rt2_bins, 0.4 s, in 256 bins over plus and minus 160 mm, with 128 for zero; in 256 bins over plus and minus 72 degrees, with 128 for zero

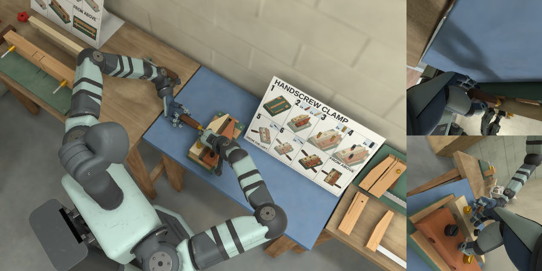R 447 67 940, 32 16 -93, -32 95 5, 48, tips 13 9 105, 20 69 105, 5 70 105, -8 34 55. L 438 217 908, 31 -95 1, 71 23 67, 30, tips 13 -19 105, 20 -61 106, 5 -61 105, -8 -34 56. Base. Camera 96 -344 2215, 25 32 -91, 80 -61 0

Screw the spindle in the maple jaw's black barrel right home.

0 128 128 128 128 128 128 102 127 128 128 128 128 128 128 128 128 128 128 128 128 129 129 123 143 128 225 128 123 127 127 130 127 128 130 127 128 128 127 128 128 128
